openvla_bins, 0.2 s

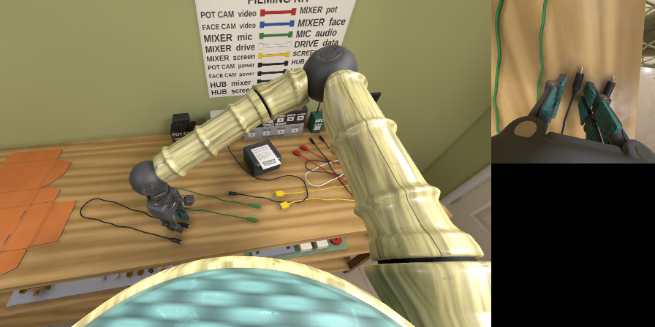R -225 191 657, 5 67 74, -28 72 -64, 32. Base. Head 3 48. Camera 637, 0 -67 -75

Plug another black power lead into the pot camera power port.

128 128 128 127 127 128 52 128 128 128 128 128
